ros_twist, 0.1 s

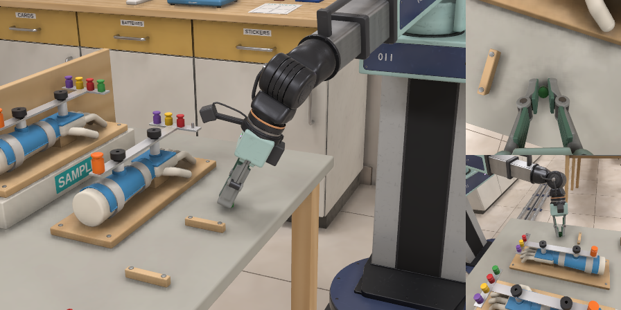R 698 -199 8, 15 -42 -90, -94 -34 0, 13. Camera 1678 291 516, -84 -41 -37, -43 90 -2

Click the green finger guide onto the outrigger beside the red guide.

twist: {linear: {x: -0.032, y: -0.030, z: 0.114}, angular: {x: 0.00, y: 0.00, z: 0.00}}
gripper: {position: 0.000}
